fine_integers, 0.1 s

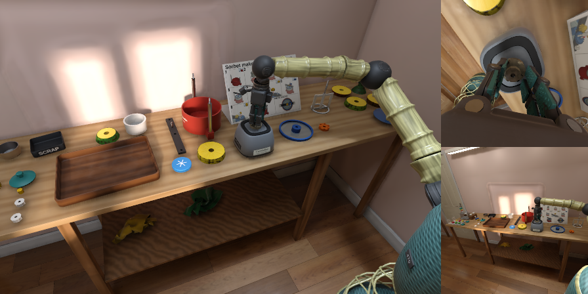R 800 -382 156, 0 1 -100, -10 -99 -1, 38. Base. Camera 686 601 816, 20 -74 -65, -96 -28 2
79951,-38191,15635,-31281,1622,-51,3762,0,0,0

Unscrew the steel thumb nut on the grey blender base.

80028,-38064,15682,-30979,4612,-59,3764,0,0,0
